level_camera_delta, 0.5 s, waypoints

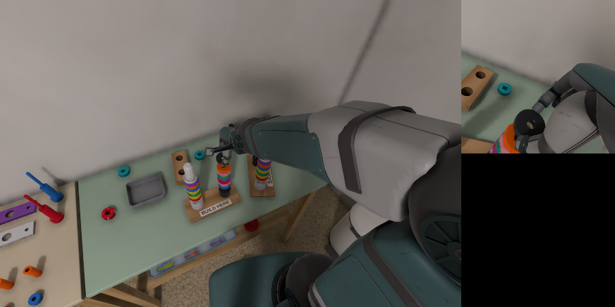R -23 534 419, -21 98 -3, -13 0 99, 22, tips 15 21 124, 16 71 126, 7 45 63. Base. Camera 774, 0 78 63, 100 0 0

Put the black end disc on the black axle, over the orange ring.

R501506501500500499485t501506499i500496499m500499503 B500500500
